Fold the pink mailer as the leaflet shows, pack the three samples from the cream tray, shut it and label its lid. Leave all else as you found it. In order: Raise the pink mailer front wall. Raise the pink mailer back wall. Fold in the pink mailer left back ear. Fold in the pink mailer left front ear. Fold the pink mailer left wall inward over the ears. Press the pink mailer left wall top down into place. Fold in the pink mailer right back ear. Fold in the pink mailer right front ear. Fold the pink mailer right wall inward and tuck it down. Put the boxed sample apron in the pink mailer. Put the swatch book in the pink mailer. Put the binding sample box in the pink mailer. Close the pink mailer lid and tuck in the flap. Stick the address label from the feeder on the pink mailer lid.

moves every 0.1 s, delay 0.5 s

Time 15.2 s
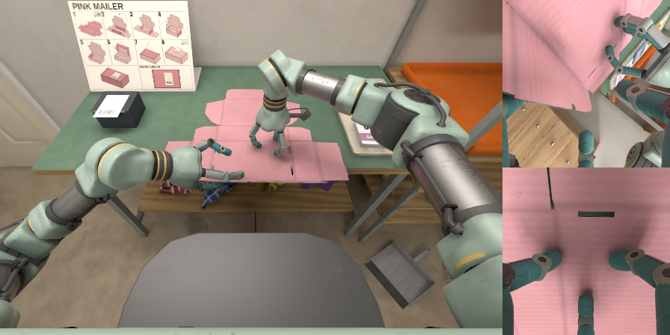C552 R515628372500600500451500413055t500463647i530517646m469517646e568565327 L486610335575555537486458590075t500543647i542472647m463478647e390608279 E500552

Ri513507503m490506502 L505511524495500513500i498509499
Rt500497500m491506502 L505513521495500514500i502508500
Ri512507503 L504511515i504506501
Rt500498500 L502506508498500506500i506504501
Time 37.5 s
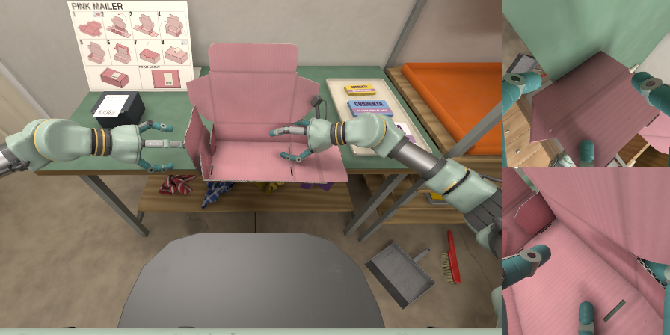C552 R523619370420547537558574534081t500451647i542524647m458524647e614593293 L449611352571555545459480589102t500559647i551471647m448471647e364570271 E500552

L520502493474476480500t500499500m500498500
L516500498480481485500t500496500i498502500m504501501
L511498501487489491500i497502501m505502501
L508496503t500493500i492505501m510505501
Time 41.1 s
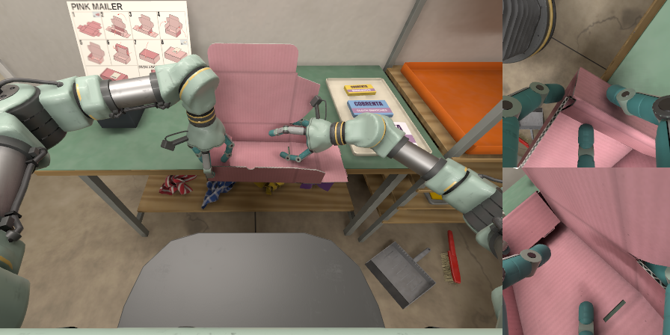C552 R523619370419547537558574534081t500451647i542524646m458524647e614593293 L474619346501600497413502549048t500532646i529484646m473484646e409559319 E500552

L493502492513498493500t500494498i493504498m508505497
Ri498499500 L493500493514498492500t500494498i493504498m510506497
L494498494513500492500t500493498i493504497m511506496
L493497495512502492500i494504498m512507496
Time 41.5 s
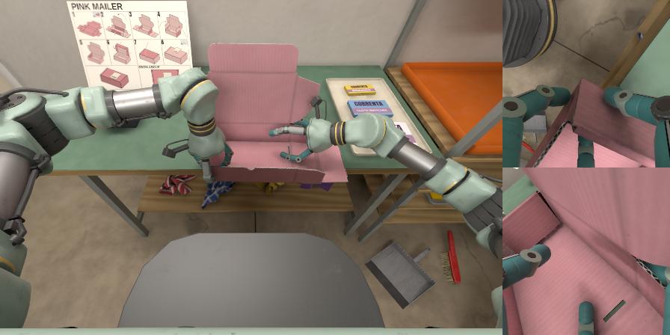C552 R523619370419547537558574534081t500451647i542524646m458524647e614593293 L473625344502600498414503550039t500529645i523487645m476486645e407563318 E500552

L493496495511503493500t500494498i493505497m514509494
L493495496510504494500t500493498i492506496m515510493
Ri499500500m473523494 L495496497507503496500t500493498i492506496
Rm474524494
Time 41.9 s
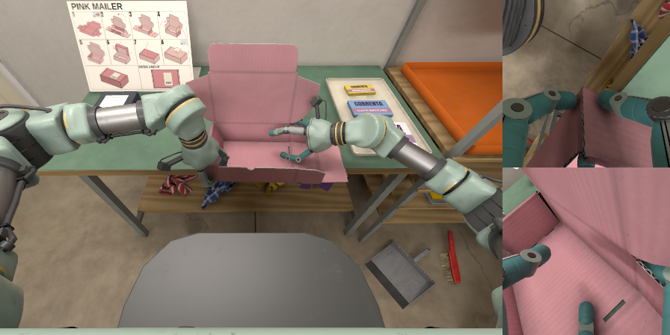C552 R523619370419546537558574534081t500451647i542524647m458524647e614593293 L472626342509599512413502549028t500522644i516490643m479488645e400567313 E500552

Lm515511492
Ri500501499 Li494506497
Rm475525494
hold
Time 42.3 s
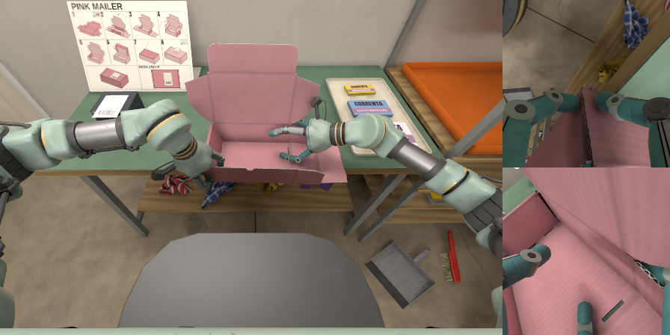C552 R523619370419546537558574534081t500451647i541523647m456523647e614593293 L470626341518595524415503552023t500519644i513491643m481488645e393570307 E500552

Ri501501500 L500499500
Rm475526494
hold
Rm476526494 Lt500493497
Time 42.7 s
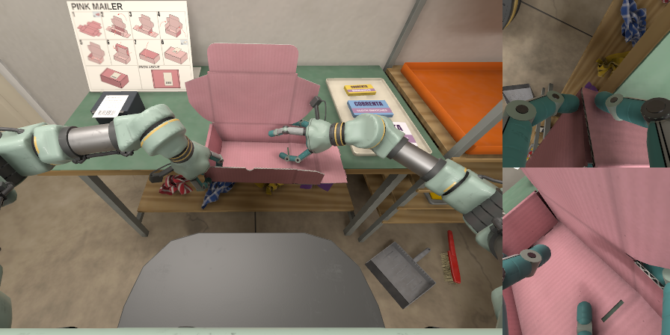C552 R522619370419546537558574534080t500451647i541523647m456523647e614593293 L470626341520594527416502553022t500519644i513491643m481488646e391571306 E500552

Rm476526494 L500499500
hold
Rm476527494
hold
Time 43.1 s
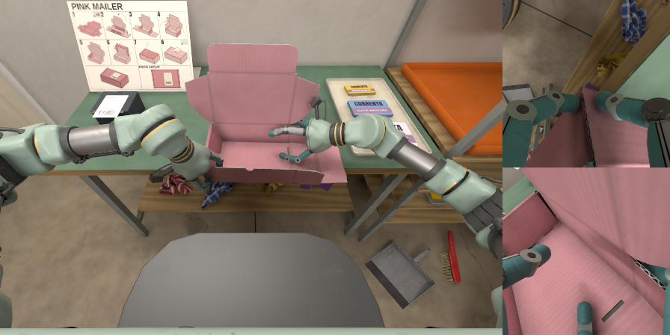C552 R523619370419546537558574534081t500451647i542524646m457523647e614593293 L471626341520594527415502553022t500519644i513491643m481488646e391571306 E500552

hold
Rm476527494 Lt500497499i499502499m509507495
Rm477527494
L499499500
Ri500500501 L497501499t500496498
hold
Ri500500501 L497499499t500495498i496504498m511509494
L497497499t500494498i495505498m513510493
L497496500t500493497i494506497m515511492
Ri499499500m477528494 L497495500
L497494500
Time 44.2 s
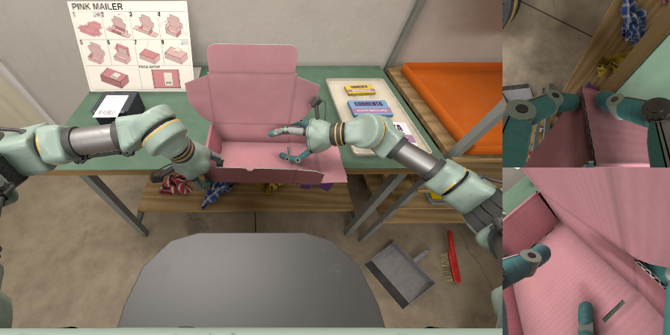C552 R522619370419546536558574534082t500451647i542525646m457524647e614593293 L471626341520594527415502553023t500520645i514491644m481488646e391571306 E500552

Rm478528493 L496493499
Ri499499499 L496493499m515512491
L497496499
L498501499
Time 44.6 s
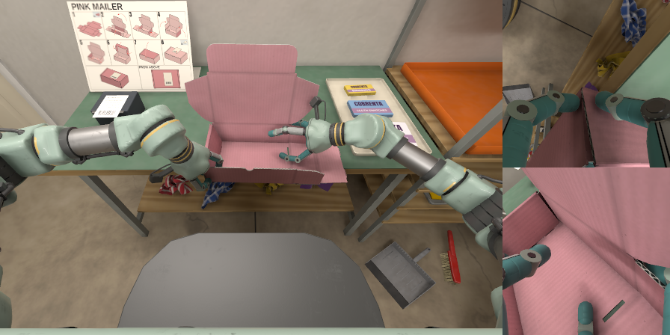C552 R522619370419546536558575534082t500451647i543525647m457524647e614593293 L470626341520594527416502554022t500519645i513491644m481488646e391571306 E500552

L499503499i495505497
Rm477529494
hold
hold
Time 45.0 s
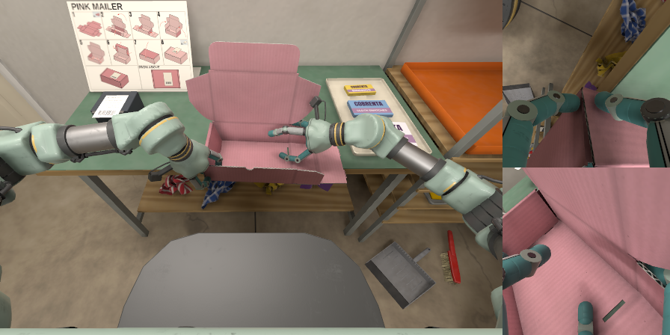C552 R522619370419546536557575533081t500451647i543524647m458523647e614593293 L470624341520594527416502554022t500518644i513491644m481488646e391570306 E500552

Rm478528494 L498499499
Li495504497
Ri500501500 L500499500
hold
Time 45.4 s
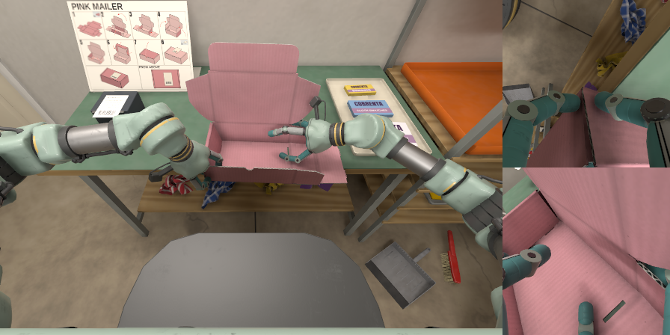C552 R522619370419546536558575533081t500451647i542524646m457524646e614593293 L470625341520594527416502554021t500519644i513492644m481488646e391571306 E500552

hold
Ri500500501
L500499500
hold
Rm478528495
Ri499500500
L500499500
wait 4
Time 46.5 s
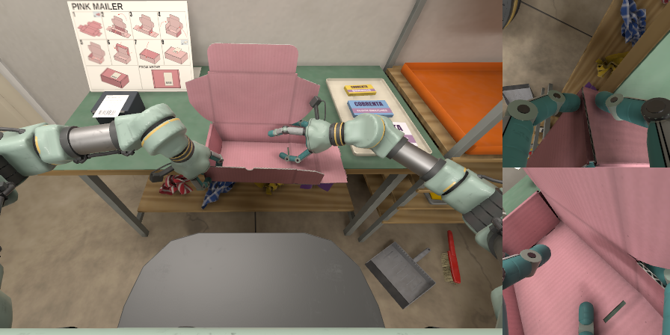C552 R522619370419546536558575534082t500451647i543525647m457525647e614593293 L470626342520594527415502553021t500519644i513492644m481489646e392571306 E500552

Ri499499499 Li496502498m514511491
Ri498499499 Lt499496499i499501500m512510493
Rm479528494 L500499499t499496498
L499501498t499495498i498501499
L498501498t499491496i492504496m516513490
Rm479527495 L497500498t499489495i489506494m519514488
L497498498t499486493i487507492m522516485
Ri500501500 L497496499t499485492i485509490m525517482
L497495499t499483491i484510489m527518480
L497494499t499484492
L497494499t499484492
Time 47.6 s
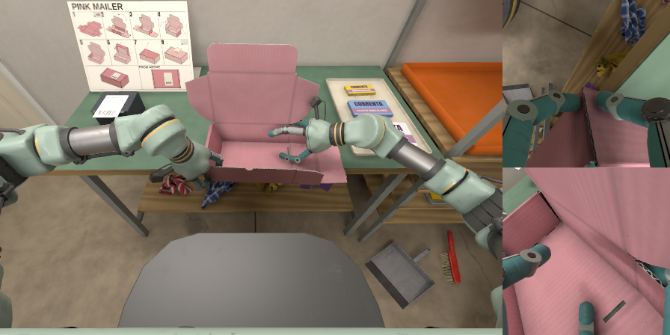C552 R522619370419546536558575534081t500451647i542524646m457525647e614593293 L470626342520594528415502553021t500519644i513492643m481489646e391572306 E500552

L497493499t499485492
Ri499500501 L498495499t499485492m525516482
Ri499499501 L499500499
L499503499t499486493i485512490m523514483
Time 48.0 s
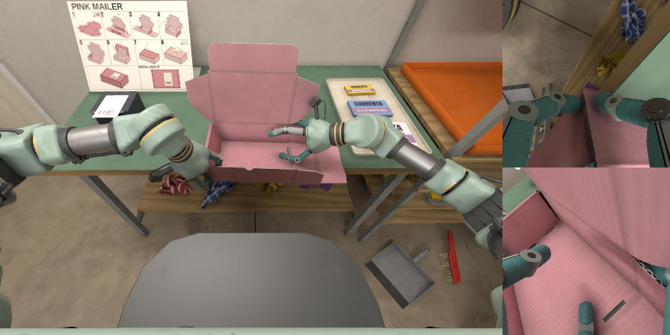C552 R522619370419546536557575533081t500451647i542525646m458524647e614593293 L470625341520594527416502554019t500518644i511492643m482489645e391571306 E500552

Rm479529494
hold
Ri498499500 Lt499486492i486513489m523512484
hold
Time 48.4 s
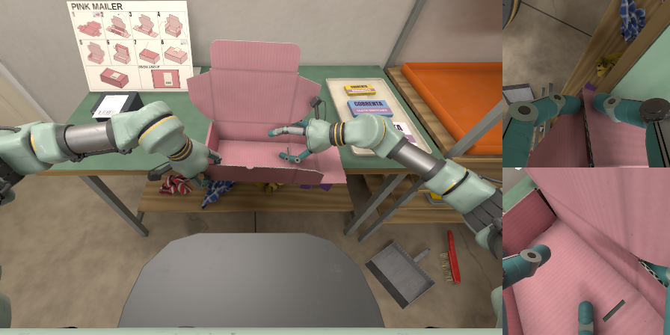C552 R522619370419546536557575533082t500451647i543526647m458524647e614593293 L470624341520594527416502554016t500516643i511491643m484492644e391570306 E500552

hold
R505502497500501500500i497499500
R511493497500502500500
R526487497500502500500i497499499 Lt499486492i486514489m522511484
